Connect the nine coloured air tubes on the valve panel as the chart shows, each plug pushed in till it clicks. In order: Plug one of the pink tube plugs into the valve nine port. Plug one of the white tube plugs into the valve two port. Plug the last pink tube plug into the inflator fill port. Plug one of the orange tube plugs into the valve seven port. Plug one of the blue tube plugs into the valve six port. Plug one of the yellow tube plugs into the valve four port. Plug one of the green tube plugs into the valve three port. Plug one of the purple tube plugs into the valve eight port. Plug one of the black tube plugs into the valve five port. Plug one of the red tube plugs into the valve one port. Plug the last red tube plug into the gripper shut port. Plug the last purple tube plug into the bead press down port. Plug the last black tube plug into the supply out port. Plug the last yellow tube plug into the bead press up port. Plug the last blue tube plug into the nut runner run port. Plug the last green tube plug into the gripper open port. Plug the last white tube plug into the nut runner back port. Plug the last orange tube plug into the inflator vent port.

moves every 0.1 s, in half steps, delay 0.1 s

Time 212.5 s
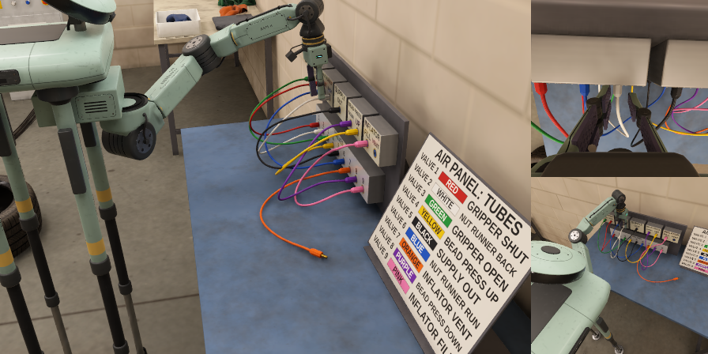C529 R532641639512599502521500402028e444617659

R476462405500504500500e508472479
R481478383500508500500e519478474
R487494378500514503500e526484470
R489500378499520501500e536490466
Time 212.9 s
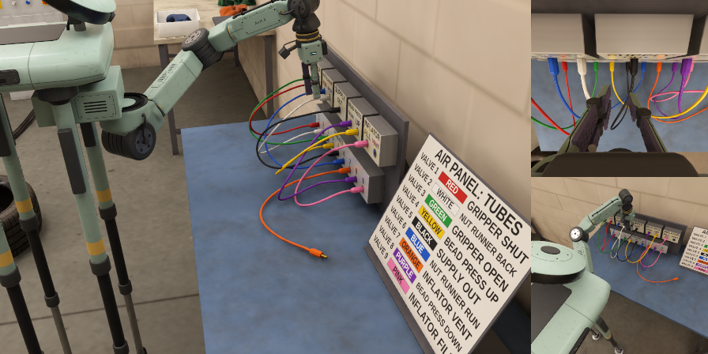C529 R527634618513599502517500401028e445611655

R489502381499524501500e536494466
R489502381499528501500e539494460
R491504382499528501500e541496456
R489504381499530501500e544498450
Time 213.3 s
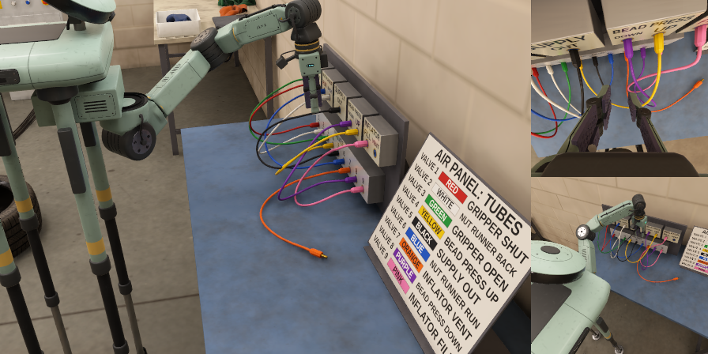C529 R525635592512599500498500400028e453609647

R489504381500530500500e544496445
R489502384500528500500e543496440
R491506385499528501500e541502439
R491514382497530500500e542504433
